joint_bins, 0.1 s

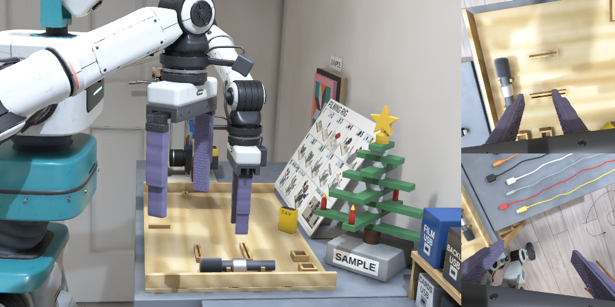R joints 133 82 -104 117 -71 112 -117, 328 -391 253, 0 0 -100, -42 -91 0, 128. L joints 109 -1 -115 82 -66 69 80, 440 -51 90, 0 0 -100, -10 100 0, 52. Torso joints 382. Base. Camera 349 -1291 535, 5 97 -24, 100 -4 5

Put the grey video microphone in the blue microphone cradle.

128 128 128 128 128 128 128 255 128 128 128 128 128 128 128 104 128 128 128 127
